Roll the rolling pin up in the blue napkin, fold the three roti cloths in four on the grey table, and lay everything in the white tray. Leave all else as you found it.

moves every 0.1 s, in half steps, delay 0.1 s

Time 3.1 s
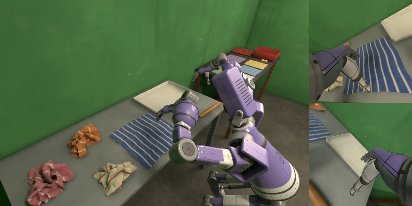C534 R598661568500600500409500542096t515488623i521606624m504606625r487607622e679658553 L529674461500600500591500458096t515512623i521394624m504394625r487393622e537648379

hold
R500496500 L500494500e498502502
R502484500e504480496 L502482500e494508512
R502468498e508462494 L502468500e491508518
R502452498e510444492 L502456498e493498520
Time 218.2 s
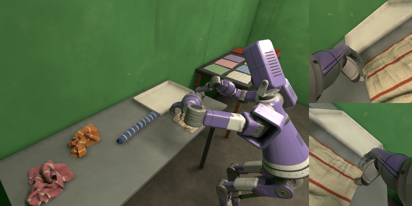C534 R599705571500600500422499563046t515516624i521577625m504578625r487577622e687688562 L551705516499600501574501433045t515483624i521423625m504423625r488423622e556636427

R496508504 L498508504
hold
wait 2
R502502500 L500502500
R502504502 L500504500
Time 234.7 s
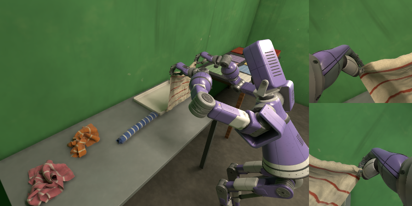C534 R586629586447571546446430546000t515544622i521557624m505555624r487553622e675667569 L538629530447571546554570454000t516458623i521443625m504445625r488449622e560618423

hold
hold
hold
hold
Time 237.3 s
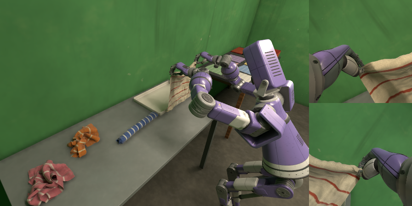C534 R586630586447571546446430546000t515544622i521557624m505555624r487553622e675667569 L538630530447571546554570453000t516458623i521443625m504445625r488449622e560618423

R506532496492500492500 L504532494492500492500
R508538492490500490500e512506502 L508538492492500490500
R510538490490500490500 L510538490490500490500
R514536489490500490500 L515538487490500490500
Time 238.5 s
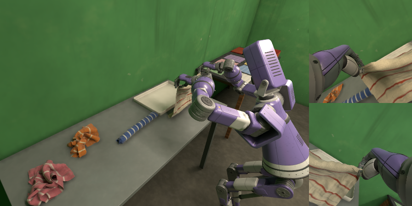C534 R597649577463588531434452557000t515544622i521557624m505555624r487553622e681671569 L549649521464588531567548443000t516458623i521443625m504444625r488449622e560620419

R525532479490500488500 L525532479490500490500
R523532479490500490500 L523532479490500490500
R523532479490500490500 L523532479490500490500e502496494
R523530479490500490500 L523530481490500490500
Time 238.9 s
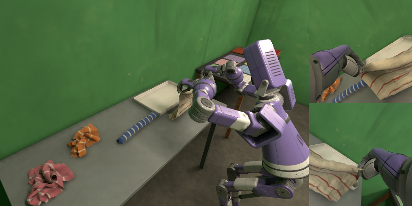C534 R602655573469591526431459560000t515544622i521557624m505555624r487553622e683673569 L554655517470592526569540440000t516458623i521443625m504444625r488449622e559621417

R525530479490500488500 L525530479490500490500
R525530479490500490500e522496505 L525532479490500490500
R523532479490500490500e532486509 L523532479490500490500
R523532481490500490500e534480511 L523532479490500490500
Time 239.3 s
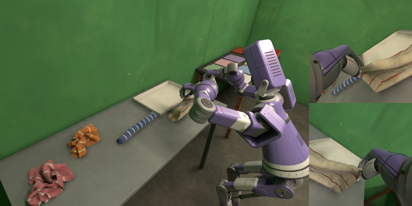C534 R607662568477595520428470562000t515544622i521557624m505555624r487553622e686675569 L559662512477595520572530438000t516458623i521443625m504444625r488449622e560621416

R523532481490500488500e532480511 L523532479490500490500
R523532479490500488500e532480511 L523534479488500488500
R523530479490500490500e528480507 L523530481488500488500
R521530481490500490500e528482507 L521530481490500490500
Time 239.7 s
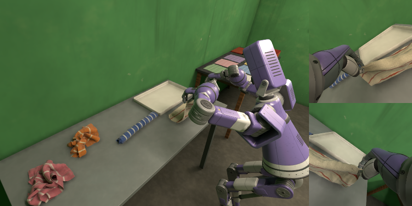C534 R613669563484598514426479564000t515544622i521557624m505555624r487553622e692671571 L565669507485598513574520436000t516458623i521443625m504444625r488449622e559622416

R519528485490500490500e524482507 L519528483492500492500
R514520489492500492500e516488505 L512520488494500494500
R508512492 L510512492496500496500
R504506496 L506506496498500498500
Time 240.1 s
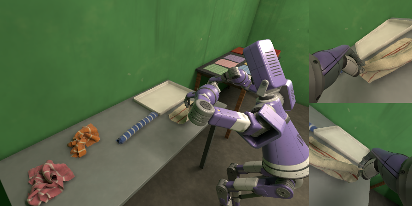C534 R617675560491599508425488565000t515544622i521557624m505555624r487553622e697667572 L569675504491599508575512435000t516458623i521443625m504444625r488449622e559624415

L502502500498500498500
hold
hold
hold
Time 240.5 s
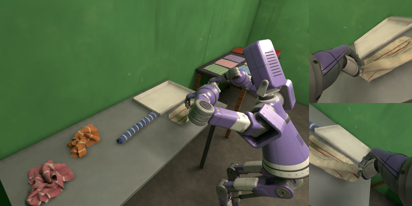C534 R617675559492599507425489565000t515544622i521557624m505555624r487553622e697667572 L569675503492600506576510435000t516458623i521443625m504444625r488449622e559624416

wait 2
R498504500498500498500 L498506500
R496512498 L498512500
R494522500496498496500 L494522500498500498500
R492528502496498496500 L492528502498500496500
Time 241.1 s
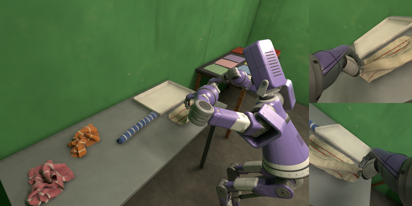C534 R617677559493600506425490565000t515544622i521557624m505555624r487553622e697668572 L569677503492600506575510435000t516458623i521443625m504444625r488449622e559624416

R488530506496500496500 L488532506498500496500
R484530507 L486532509498500496500
R481528515498500498500 L481528515
R477524521498500498500 L477524521498500498500
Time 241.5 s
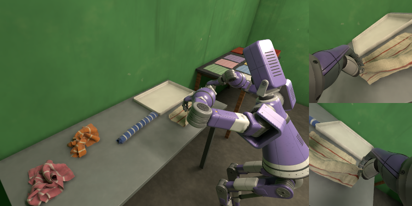C534 R614683560495600504424494565000t515544622i521557624m505555624r487553622e696670571 L567683505495600505576506435000t516458623i521443625m504444625r488449622e558628416

R473522525498500498500 L473522525498500498500
R471524525498500498500 L471522525498500498500e499502520
R471524525498500498500 L471524525498500498500e499504522
R475524523498500498500 L473522523498500498500
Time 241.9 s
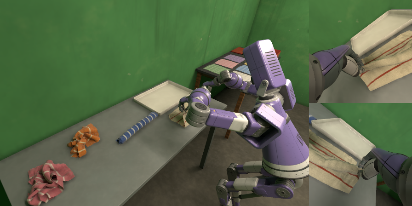C534 R609687564497600502424496565000t515544622i521557624m505555624r487553622e694673570 L562687509497600503576504435000t516458623i521443625m504444625r488449622e557630420

R475524521498500498500 L473524523498500498500
R475526521498500498500 L475524521498500498500
R475524521498500498500 L475524521
R475526521 L475524521498500498500
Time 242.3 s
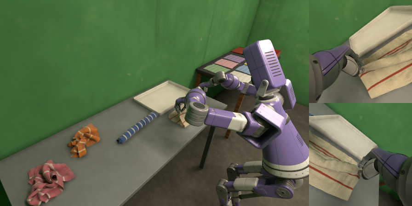C534 R604693569499600501424499565000t515545622i521557624m505555624r487553622e691674570 L556693514499600501576502435000t516458623i521443625m504444625r488449622e557632424

R477526521 L477526521
R477528521498500500500 L477526521
R477528519 L479528519
R479528519500500500500 L479528519
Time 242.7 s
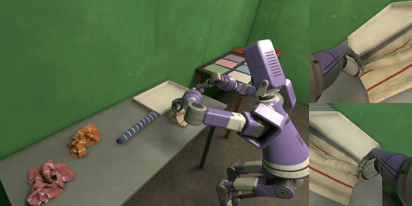C534 R599699574500600499424501565000t515545622i521557624m505555624r487553622e688676569 L551698518500600500576500435000t516458623i521443625m504444625r488449622e556635428

R479530519 L479532519e501508522
R479530517 L479532517e501510520
R481532515 L481532517
R483534513 L483534513
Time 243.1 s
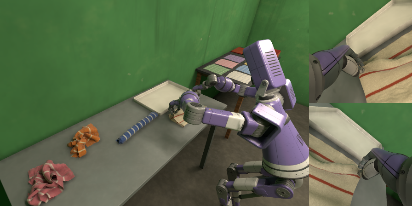C534 R594705577500600499424501565000t515545622i521557624m505555624r487553622e686678567 L547704522500600500576501435000t516458623i521443625m504444625r488449622e556637432

R486534511 L486532511
R490530510 L490528510
R494522506e500500500 L494522508
R496514504e500498500 L496516504
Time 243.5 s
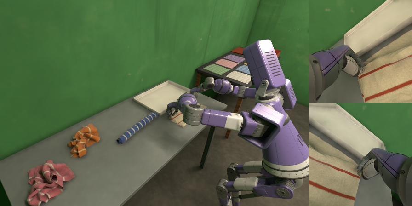C534 R592711579500600499424501565000t515545622i521557624m505555624r487553622e684680566 L544711524500600500576501435000t516458623i521443625m504444625r488449622e556641435

R500506502 L498508500
hold
R500500500
L500500500
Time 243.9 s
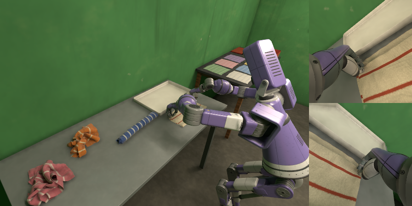C534 R591713580500600500424500565000t515544622i521557624m505555624r487553622e684680566 L544712524500600501576501435000t516458623i521443625m504444625r488449622e556642436

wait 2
R500498498502500502500 L500498498
R502494498504500504500 L502494498504500504500
R504490498508502506500 L502490496506500508500
R504486496510502510500 L502488494510500510500
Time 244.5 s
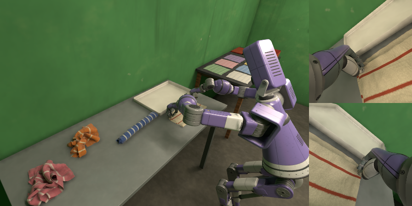C534 R592712580498600501424498565000t515545622i521557624m505555624r487553622e685680566 L544711524498600502576503435000t516458623i521443625m504444625r488449622e556642435

R502484494512500512500 L502484492512500512500
R502484494513500515500 L502484492514500513500
R502482496513500515500 L502484494513500515500
R504484496513500515500 L502486494511500514500
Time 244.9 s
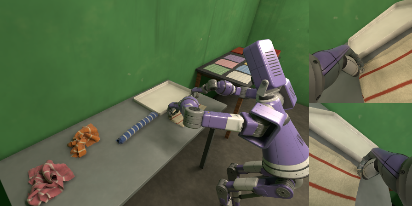C534 R592708579489599510425485565000t515544622i521557624m505555624r487553622e689681566 L544708523489599510575515435000t516458623i521443625m504444625r488449622e556643431

R502484498513500517500 L502484496511500514500e499500486
R502486498513500517500 L502484498513500515500e499500486
R500486500513500515500 L500486500513500517500
R498484500513500515500 L500486500513500517500
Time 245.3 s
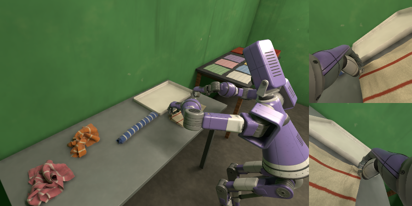C534 R592705579478596519428471562000t515544622i521557624m505555624r487553622e693683566 L544705523478596519572529437000t516458623i521443625m504444625r488449622e555643428

R498488502513500515500 L498488502513500515500
R498486504513500517500 L496486504513500515500
R496488504513500515500 L496488504513500515500
R496490504512500512500 L496492504512500512500
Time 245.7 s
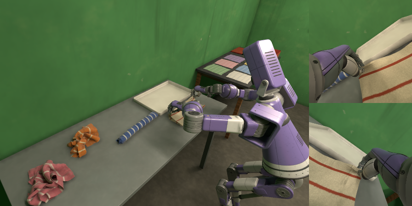C534 R591702580468590528432457559000t515544622i521557624m505555624r487553622e696685565 L543702524468591528569542441000t516458623i521443625m504444625r488449622e555646426

R496494502508500508500 L496494502508500510500
R498496502504500506500 L498496502506500506500
R498498500502500504500
hold
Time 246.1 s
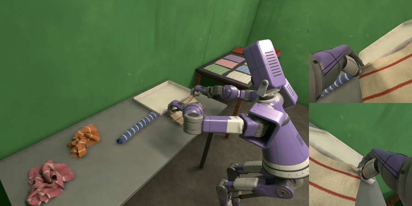C534 R590700580463587532434451557000t515544622i521557624m505555624r487553622e698686564 L542700524462587533566550443000t516458623i521443625m504444625r488449622e555648425

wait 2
R500504502 L498502502
R498504504 L498504502
R494508504e496496502 L496506504
R492510506 L494508506
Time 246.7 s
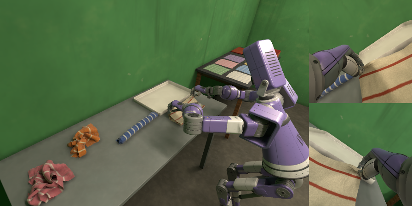C534 R590701581462587533435450557000t515544622i521557624m505555624r487553622e698687563 L542701525462587533566550443000t516458623i521443625m504444625r488449622e555648425

R492512506 L492512508
R494514506 L494514506500498502500
R496514504 L496514504
R500516502 L498514502e500502506
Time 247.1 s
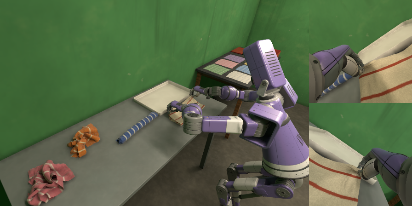C534 R588703582462587532434450557000t515544622i521557624m505555624r487553622e697687563 L540703526462587532566550444000t516458623i521443625m504444625r488449622e556650427

R502516498500500498500 L500516500500500498500e500500504
R502516498 L502514498498500498500
R504514496498500496500 L504514496496500496500
R504514496496500496500 L504516494496500496500
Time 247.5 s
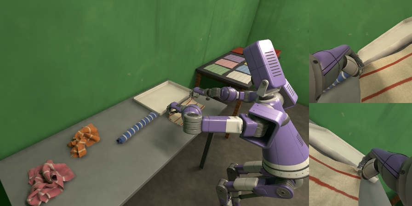C534 R588706582463587533434451557000t515544622i521557624m505555624r487553622e697688563 L540706526462587532566550444000t516458623i521443625m504444625r488449622e556650428

R506512494494500496500 L506514494496500496500
R506514494494500496500 L506514494496500496500
R506512494494500494500 L506512496494500494500
R506514494494500492500 L506514494494500492500
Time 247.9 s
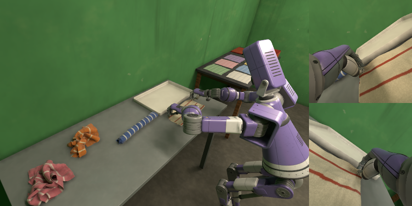C534 R590709580466589530433455558000t515544622i521557624m505555624r487553622e697688562 L542709525465589529568546442000t516458623i521443625m504444625r488449622e556651428

R506510496494500492500 L506510494494500492500
R506510494494500494500 L506510494494500494500
R504506496496500496500 L504506496494500496500
R504504496496500496500 L504504498496500496500
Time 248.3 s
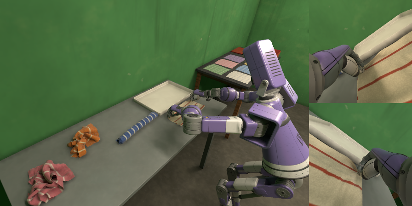C534 R591712579470592526430460560000t515544622i521557624m505555624r487553622e697688563 L543711523470592526570540441000t516458623i521443625m504444625r488449622e556651428

R502502500 L502502498
hold
R500500500
hold
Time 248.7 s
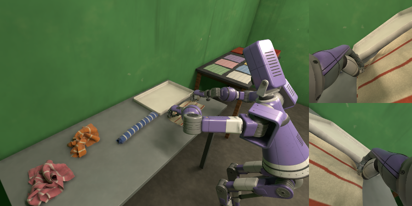C534 R592712579472593525430463561000t515544622i521557624m505555624r487553622e697688563 L544712523471593524571538440000t516458623i521443625m504444625r488449622e556651428

hold
R502494498 L500494500498500498500
R504486496498500498500 L502486498496500496500
R506474494494500494500 L506472494494502494500e498470494
R510464492492500492500 L512464490492502492500
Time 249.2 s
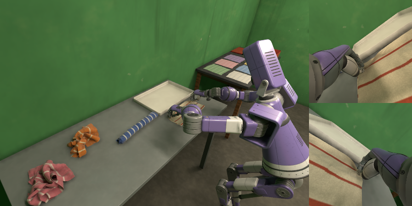C534 R592711578472593524430463561000t515544622i521557624m505555624r487553622e697687563 L544711523473593523571536440000t516458623i521443625m504444625r488449622e556649428

R515456487490498490500e495468518 L514456489490500490500
R517452485488498488500 L517454485490500488500
R517452483488500488500 L517452483488500488500
R519456483488500488500 L519456483488500488500
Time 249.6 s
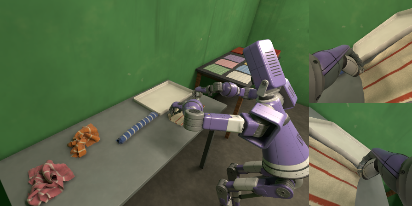C534 R595703576479596518427472562000t515544622i521557624m505555624r487553622e696681566 L547703520479596518573527437000t516458623i521443625m504444625r488449622e555642425

R521454481488500488500 L521454483488500488500
R525452481489500486500 L523454481488500488500
R525452479489500486500 L525452479488500488500e506460488
R525454477489500486500 L525454477487500485500
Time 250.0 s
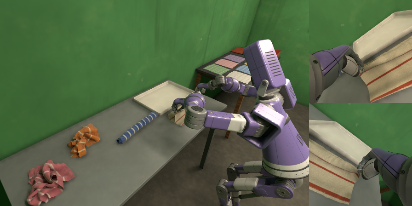C534 R600694572488599510425484564000t515544622i521557624m505555624r487553622e693677569 L552694516488599510575516436000t516458623i521443625m504444625r488449622e556635423

R527456475488500488500 L527456475487500485500
R529458473488500488500 L531460475487500485500
R529470473489500486500 L531470473488500488500
R529480473489500486500e492480506 L529478473488500488500
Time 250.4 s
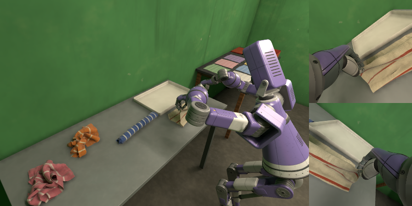C534 R606685567497600503424496565000t516545622i521557624m505555624r487553622e690672571 L558685511498600502576503435000t516458623i521443625m504444625r488449622e557629421

R531492473489500486500e506476508 L529492471488500488500
R533502471487500485500e516470511 L533502471489500486500
R535514469487500485500e520476509 L535514469489500486500
R535520469488500488500e524478507 L535520469488500488500
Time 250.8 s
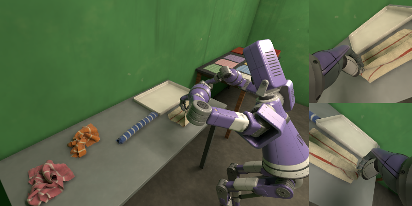C534 R613682561507600494424509565000t516545622i521557624m505555624r487552622e691667572 L565682505507600494575491435000t516458623i521443625m504444625r488449622e558626419

R537528469488500488500e528480505 L537526467488500488500
R535528469490500490500e528484505 L535528469488500488500
R535530469490500490500e522496501 L533530469490500490500
R533530471492500492500e520504499 L533532471492500492500
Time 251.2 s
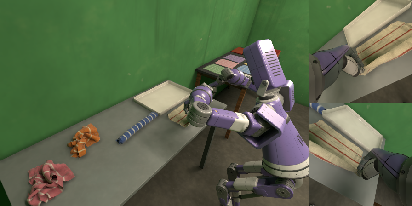C534 R621687554515598487426520564000t516545622i521557624m505555624r487552622e696663573 L572687498516598487574479436000t516458623i521443625m504444625r488449622e558628417

R531532471492500492500 L533532471492500492500
R531532473494500492500 L531532473492500492500
R531534473494500494500 L529534473494500494500
R529536475494500494500 L527536475494500494500e498508496
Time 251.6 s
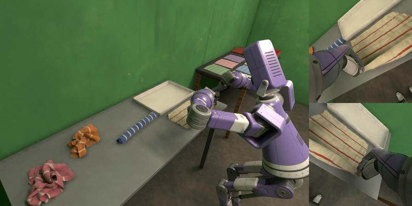C534 R627694548521596482427528563000t516545622i521557624m505555624r487553622e700664573 L579693492521596482573472437000t516458623i521443625m504444625r488449622e557630416

R527540475494500494500 L529538475494500494500
R527540477496500496500 L527538477
R525538479496500496500 L525538477498500496500
R521534483 L521534481498500498500
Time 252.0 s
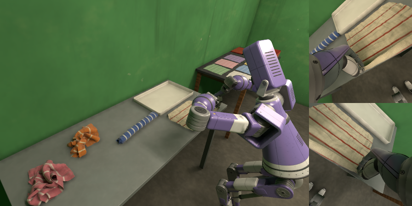C534 R634702543525595479428532561000t515545622i521557624m505555624r487553622e704667572 L585701487525594478572467438000t516458623i521443625m504444625r488449622e557633416

R515526487 L517528487
R510518490 L510518492
L504510496
hold
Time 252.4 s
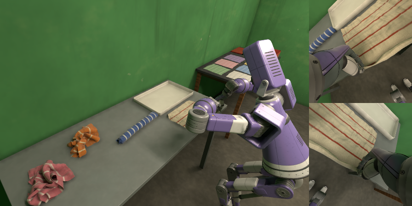C534 R637707540526594478429534561000t515545622i521557624m505555624r487553622e708669571 L589707484526594478571466439000t516458623i521443625m504444625r488449622e556636416

hold
hold
Rt501509497
Rt501504498i499495498m500501500r500503500 Lt500493497i500506498m500501499r500497500
Rt500491501i500506500m499510501r500508500 Lt499507501i500495500m500492500r500492500
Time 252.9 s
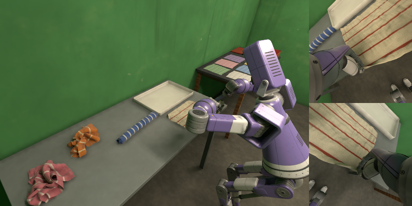C534 R637707540526594478429534561000t515545622i521557624m505555624r487553622e708669571 L589707484526594477571466439000t516458623i521443625m504444625r488449622e556636416

Rt500478502i500515501m499514501r500519501 Lt499520502i500485500m500485500r500480501
Rt500475503i500517501m500514501r501515500 Lt499523502i500482500m500484500r500485500
Rm500511501 Lm500489500
Rt500492501r500507499 Lr500493499
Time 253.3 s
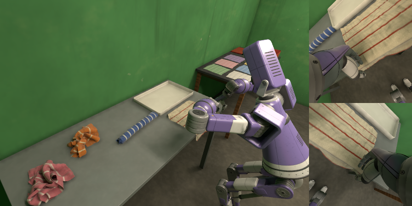C534 R637707540526594478429534561032t515524624i521572625m504569625r488569622e708669571 L589707484526594478571466439033t515477625i521429625m504429625r488431622e556636416

Rt500498500 Lt500502500
hold
Rr500501500
hold
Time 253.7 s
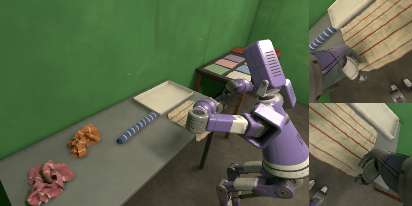C534 R637707540526594478429534561040t515520624i521574625m504574625r487575621e708669571 L589707484526594478571466439040t515481624i521425625m504426625r488426621e556636416

hold
hold
hold
hold
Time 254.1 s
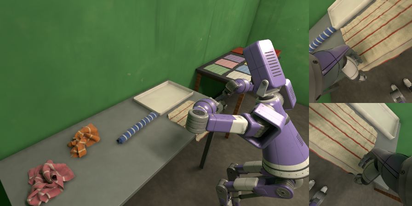C534 R637707540526594478429534561040t515519624i521574625m504574625r487575622e708669571 L589707484526594478571466439040t515481625i521425625m504426625r488425621e556636416

hold
hold
hold
hold
